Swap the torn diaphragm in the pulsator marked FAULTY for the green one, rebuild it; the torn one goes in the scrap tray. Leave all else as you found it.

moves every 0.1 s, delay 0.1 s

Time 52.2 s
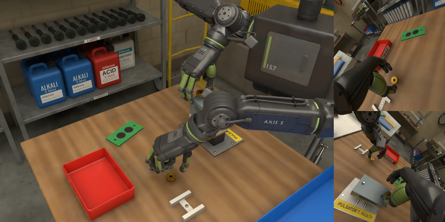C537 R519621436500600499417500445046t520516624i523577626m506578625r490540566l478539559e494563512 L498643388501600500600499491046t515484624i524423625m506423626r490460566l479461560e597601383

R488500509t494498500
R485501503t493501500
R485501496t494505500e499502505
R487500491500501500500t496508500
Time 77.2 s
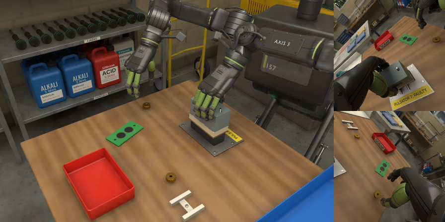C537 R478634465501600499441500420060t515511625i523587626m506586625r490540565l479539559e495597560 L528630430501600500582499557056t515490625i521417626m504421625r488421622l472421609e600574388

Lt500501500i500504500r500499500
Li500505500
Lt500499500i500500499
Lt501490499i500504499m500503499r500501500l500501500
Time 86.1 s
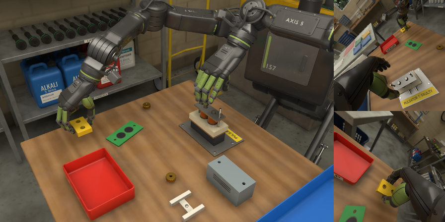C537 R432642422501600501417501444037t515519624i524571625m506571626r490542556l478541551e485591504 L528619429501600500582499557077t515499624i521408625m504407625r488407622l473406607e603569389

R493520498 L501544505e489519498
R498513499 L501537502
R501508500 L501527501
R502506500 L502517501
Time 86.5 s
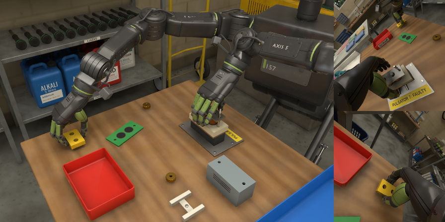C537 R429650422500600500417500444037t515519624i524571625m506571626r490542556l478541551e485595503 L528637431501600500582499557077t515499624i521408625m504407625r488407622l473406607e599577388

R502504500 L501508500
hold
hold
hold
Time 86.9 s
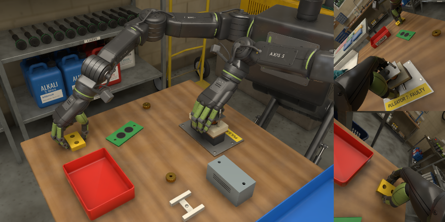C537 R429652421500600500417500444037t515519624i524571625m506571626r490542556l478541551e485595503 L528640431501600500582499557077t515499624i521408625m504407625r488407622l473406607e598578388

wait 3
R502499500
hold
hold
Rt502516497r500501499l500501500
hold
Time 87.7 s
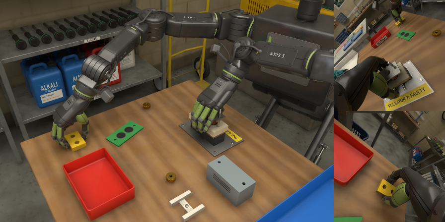C537 R429652421500600500417500444037t515519624i524571625m506571626r490542556l478541551e485595503 L528640431501600500582499557077t515499624i521408625m504407625r488407622l473406607e598578388

Rt502512498i499494499m500494498r500501500 Lt500496500i500505500m500505500r500505500l500505502
R501499500t500504500i500498500m500498500r500500501l500499500
Rt499499500i500501500m500501500r500499500 L501499500t500496500i500505500m500505500r500505500
Rt499497500i500503500m500503500r500499500 Lt500496500i500505500m500505500r500505500l500505500
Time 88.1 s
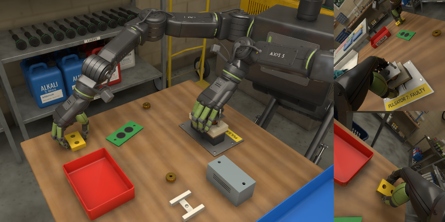C537 R429651421500600500417500444039t516517625i524572626m507571626r490542556l478541551e485595503 L528640431501600500582499557069t515496624i521412625m504412625r488412622l473411609e598578388

R501499500t499495500i500505500m500505500 Lt500496500i500505500m500505500r500505500
Rt500492500i500509500m500511500r500500503l501499504 Lt500496500i500505500m500505500r500505500l500503500
R501499500t500496500m500508500r500499504l501499503 Lt500496500i500505500m500505500r500505500l500504500
R501498500t500499500r500499507l501499506 Lt500496500i500505500m500505500r500505500l500505500
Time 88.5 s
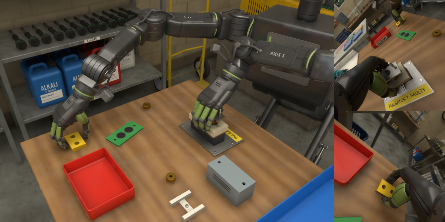C537 R429651421500600500417500444054t515511625i524580625m507581626r490542559l478540553e485595503 L528639431501600500582499557058t515491624i521418625m504418625r488418622l473416609e598578387

Lt500496500i500505500m500505500r500505500
Rr500499504 Lt500496500i500501500m500501500r500505500l499504500
R501499501r500500502l500500502 Lt500496500i500502500m500501500r500501500l499504500
Rr500500502l500500502 Lt501484498i500507499m500504499r500502500
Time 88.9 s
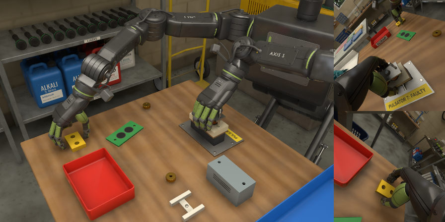C537 R429651421500600500417500444054t515512625i524581625m507582626r490540564l478539558e485595503 L527639430501600500582499557054t515489625i521420625m504420625r488421622l472422609e598578387

Rr500500502 Lt502474495i500513498m500507498r500503499
Lt502471494i499515497m500508498r500504499
Lt502471494i499517497m500510498l500501500
R501500500 Lm500511498l500503500
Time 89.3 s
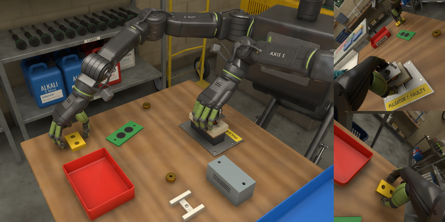C537 R429651421500600500417500444054t515512625i524581625m507582626r490540566l478539559e485595503 L528640431501600500583499556050t515487624i521421625m504421625r488421621l472425609e598578387

hold
Lm500510498
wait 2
R502498500
R502491500 L502495500
R503482501 L502488500
R511470502 L502480501
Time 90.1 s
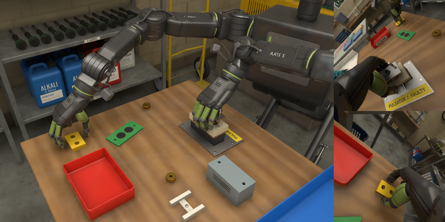C537 R429648421500600500417500444054t515512625i524581625m507582626r490540566l478539559e485593503 L528638430501600500583499556050t515487624i521421625m504421625r488421621l472426609e599577387

R522463503 L501474501t501471494
R534464505 L501471501
R543469506 L502472501e505485504
R548474507500500499500 L502473500e506485504
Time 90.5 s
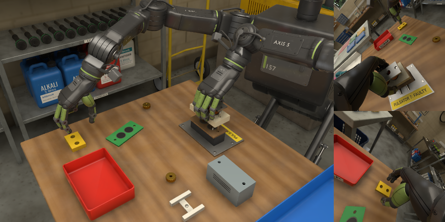C537 R440634423500600500417500444054t515512625i524581625m507582626r490540566l478539559e485585511 L528628431501600500583499556050t515486624i520421625m504421625r487421621l472426609e601571389

R551478507 L502473500e505487504
R552482507 L504475500e506488503
R553483507 L508478500500500500500
R554485507e505485507 L517485498500504500500
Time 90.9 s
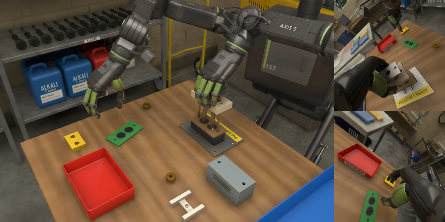C537 R462624426500600500417500444054t515512625i524581625m507582626r490540566l478539559e487579517 L529617430501600500583499556050t515487624i520421625m504421625r487421621l472426609e604566389

R554486507e506484504 L527493495500508500500
R555489506 L536501491500512501500
R556491506 L541507487500515501500
R556492507 L542514480500517500500t500471494m501510498
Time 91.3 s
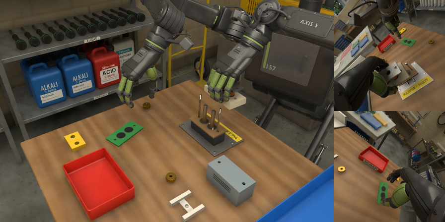C537 R485618429500600499417499444054t515512625i524581625m507582626r490540566l478539559e489573518 L541615428500600500590500544050t515487624i520421625m504421625r487421621l472426609e618569380

R556494507 L540520476500518500500e555527473
R556498507 L536525472500518500500e557531478
R555502507500500499500 L531527469500518499500e555535484
R552509507 L524529468500517499500e550535490
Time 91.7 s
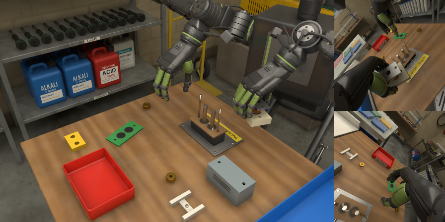C537 R509616432499600499417499444054t515512625i524581625m507582626r490540566l478539559e492566513 L557625416500600500598500518050t515487624i520421625m504421625r487421621l472426609e643583370

R547516506 L519531470500516500500e543531496
R532524504 L513530476500514500500
R515531502 L509528482499512500500
R504528502 L505526489499507500500
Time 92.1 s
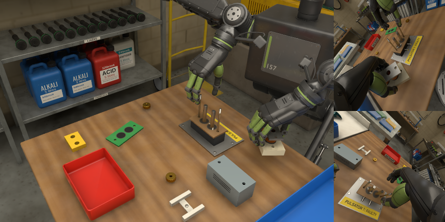C537 R526624434499600499417499445054t515512625i524581625m507582626r490540566l478539559e495565503 L565638405501600501600499496050t515487624i520422625m504421625r487421621l472426609e658595369

R501519501 L502522495500503500500
R501509501 L501516499
R500503501 L501510500
L500505501
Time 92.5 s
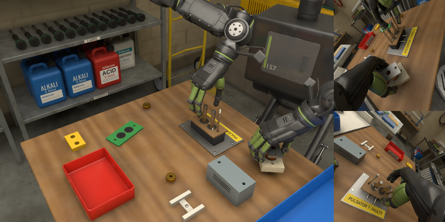C537 R526630434500600499417500444054t515512625i524581625m507582626r490540566l478539559e494567502 L566647402501600501600499491050t515487624i520422625m504421625r487421621l472426609e659599369

L500501501499500500500
hold
hold
hold
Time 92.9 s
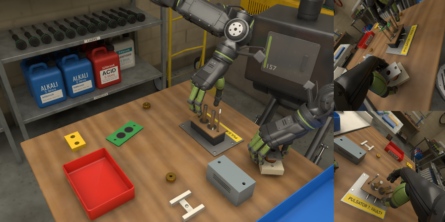C537 R526631434500600499417500444054t515512625i524581625m507582626r490540566l478539559e494567502 L566647402501600500600499491050t515487624i520422625m504421625r487421621l472426609e659600369

hold
Rr499500501
L499499501
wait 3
R500503500t500505500i500495500m500494500r501500501
hold
Ri500495500m500494500r500500501
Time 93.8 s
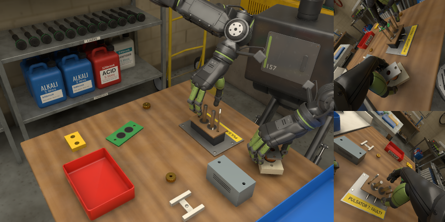C537 R526631434500600499417499444050t515514625i524579625m507579626r490540565l478539559e494567502 L565647403501600500600499491050t515487624i520422625m504421625r487421621l472426609e659600369

Rt500504500i500495500m500494500
Rt500504500i500495500m500494500
Rt500504500i500495500m500494500r500500501
Rt500505500i500495500m500494500
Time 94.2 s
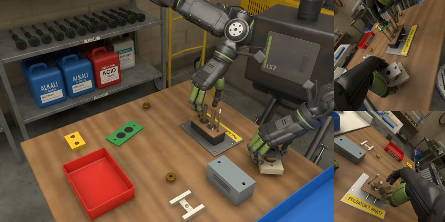C537 R526631434500600499417499444038t515519625i524573625m507571626r490540565l478539559e494567502 L565647403501600500600499491050t515487624i520422625m504421625r487421621l472426609e659600369

Rt500505500i500495500m500494500
Rt500505500i500495500m500494500 Lt499471494
Rt500506500i500495500m500494500
Rt500506500i500495500m500494500
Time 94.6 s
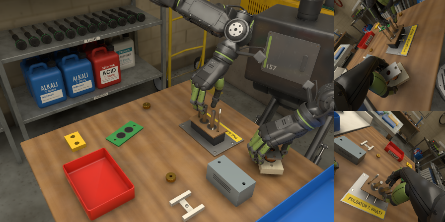C537 R526631434500600499417499444026t515524625i524567625m507564626r490540565l478539559e494567502 L565647403501600500600499491050t514487624i520422625m504421625r487421621l472426609e659600369

Rt500506500i500495500m500494500
Rt499506500i500494500m500494500
Rt499506500i500494500m500494500
Rt500506500i500494500m500494500
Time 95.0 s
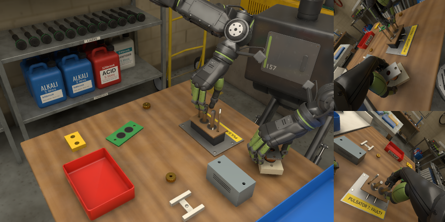C537 R526631434500600499417499444012t515532625i524560626m507557626r490540565l478539559e494567502 L565647403501600500600499491050t514487624i520422625m504421625r487421621l472426609e659600369

Rt500502499i500494499m500498499
Rt500501499i500494500
Rt500504499i500497500m500497499
Rt500509498i499499499m499494498r500501500
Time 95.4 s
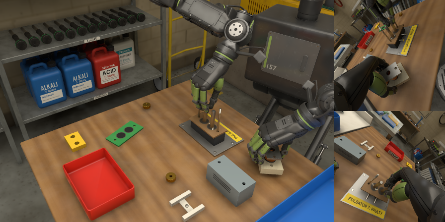C537 R526631434500600499417499444006t515533625i524553626m507556626r490540565l478539559e494567502 L565647402501600500600499491050t514487624i520422625m504421625r487421621l472426609e659600369

Rt501513497i499498498m499492497r500501498l501500498
Rt501514496i499497498m499491496r500500497 Lt501471494i500516498
Rr500500497l501501497
Rr500500497 L500499501
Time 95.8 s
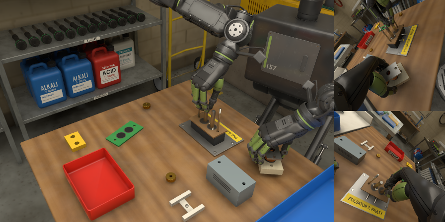C537 R526631434500600499417500444003t516536625i523553625m506555626r490541563l479540558e494567502 L565647402501600500600499491050t514487624i521422625m504421625r487421621l472426609e659600369

Rr500500497l501500498
R500502501t499512497r500500497l500500498
R500501501
R499494500t499511496r500501497l500500498e502495503
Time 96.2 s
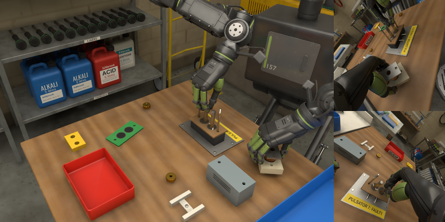C537 R526631434500600499417500444003t516536625i523553625m506555626r490541560l479540555e494567502 L565647403501600500600499491050t514487624i521422626m504421625r488421621l472426609e659600369

R496487498e503493506
R485485491m499490495r500501498l500501498e501497507
R474489482
R465498475 Lt502471494
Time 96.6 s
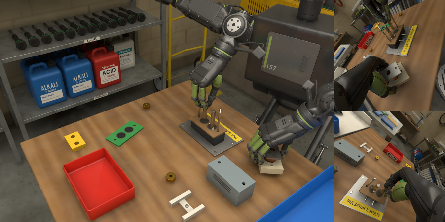C537 R522626431500600499417500444002t516536624i523553625m506555627r490542557l478541553e494566504 L565647403501600500600499491050t514487624i521422626m504421625r488421621l472426609e659600369

R460507472r500501499l500501499
R460516473
R464523475
R474527482
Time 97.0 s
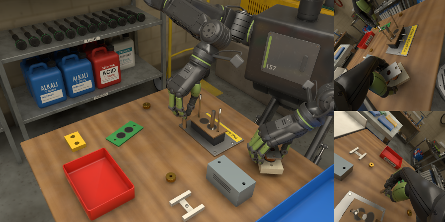C537 R505630419501600500417501444002t516536624i523553625m506555626r490543556l478542551e491573501 L565647403501600500600499491050t515487624i521422626m504421625r488421621l472426609e659600369

R484526489
R493521495
R499515499t498510497e500503496
R501510500
